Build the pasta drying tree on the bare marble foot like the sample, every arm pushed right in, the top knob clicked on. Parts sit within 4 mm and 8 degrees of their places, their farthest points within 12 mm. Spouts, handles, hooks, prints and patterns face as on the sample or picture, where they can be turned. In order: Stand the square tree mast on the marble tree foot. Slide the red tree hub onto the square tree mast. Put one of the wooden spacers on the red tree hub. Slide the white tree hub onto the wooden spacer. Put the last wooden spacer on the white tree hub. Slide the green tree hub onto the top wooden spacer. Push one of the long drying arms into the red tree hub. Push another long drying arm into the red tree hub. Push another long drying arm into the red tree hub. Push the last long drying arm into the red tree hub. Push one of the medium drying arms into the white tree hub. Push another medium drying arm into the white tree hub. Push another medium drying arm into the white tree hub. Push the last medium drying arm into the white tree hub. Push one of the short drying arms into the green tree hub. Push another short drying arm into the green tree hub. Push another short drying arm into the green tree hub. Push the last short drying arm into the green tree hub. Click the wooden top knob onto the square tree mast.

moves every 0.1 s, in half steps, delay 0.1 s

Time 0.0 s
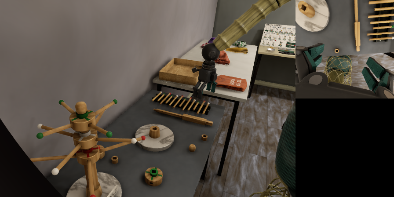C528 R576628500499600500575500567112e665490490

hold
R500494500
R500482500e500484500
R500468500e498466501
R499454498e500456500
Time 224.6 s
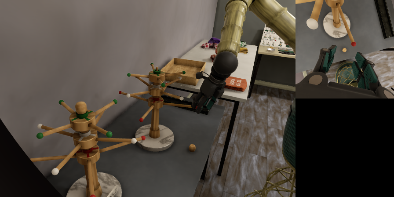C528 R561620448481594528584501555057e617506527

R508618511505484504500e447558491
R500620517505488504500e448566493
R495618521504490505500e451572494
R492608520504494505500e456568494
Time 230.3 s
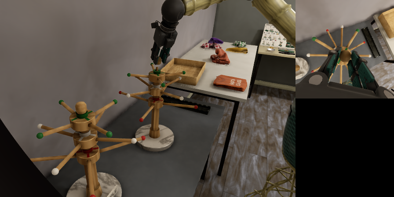C528 R512572479482591538591501541031e620500524

hold
hold
R500504500
R500510500
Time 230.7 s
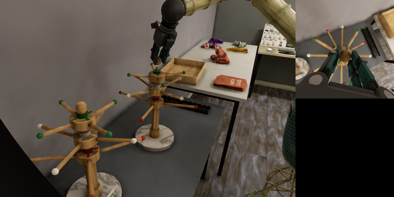C528 R512573479482591538591501541031e620500524

R502516499
R500520497
R499520498
R499518498
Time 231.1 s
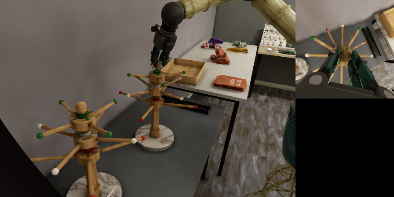C528 R512576479482591539591501541031e619501524

R499516498e494510505
R499516496e494510505
R499516496e496508501
R500514497e496506501
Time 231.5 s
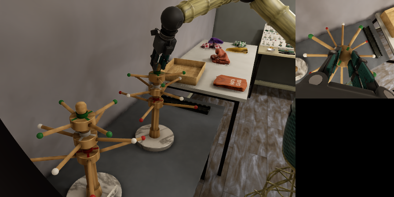C528 R511580479482590539591501541031e618502524

R500514500
R498516501
R498516501
hold
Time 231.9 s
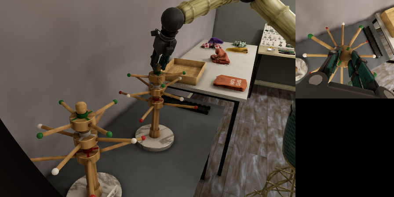C528 R512580478482590539591501541031e618502524

hold
R498514501
R498512501
R498508501
R498504501
R498502501498498501500
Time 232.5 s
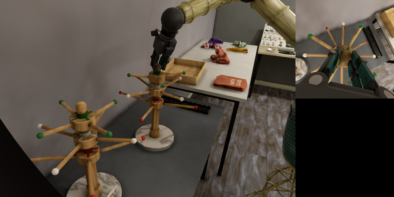C528 R511580478482590539591501541031e618502524

R498500501
hold
R500500500498500501529
hold
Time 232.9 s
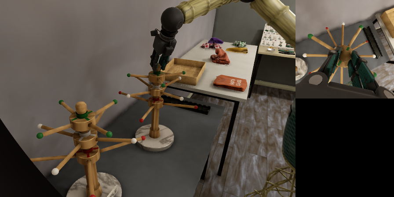C528 R511580479482590539591501542031e618502524

hold
R500498500500500500500
hold
R500490497
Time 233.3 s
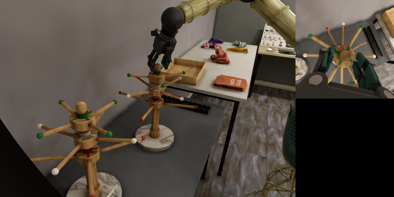C528 R511580479481590538591501542060e618502524

R502478496
R509460496e512488499
R520450490500500500540e520482500
R542452480500500500540e531472502
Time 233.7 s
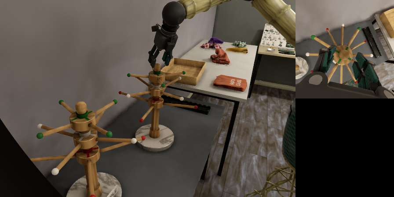C528 R513574478481591538591501542060e620500524

R565456468500500500540e541464502
R587464460500500500527e548462505
R599472456e551464505
R604478452e551464503
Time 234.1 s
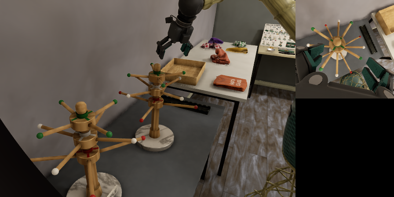C528 R528565470481590538591502542112e628493524

R601480452e550466501
R595480454e543470498
R582482460e538476497
R559488472e526482496
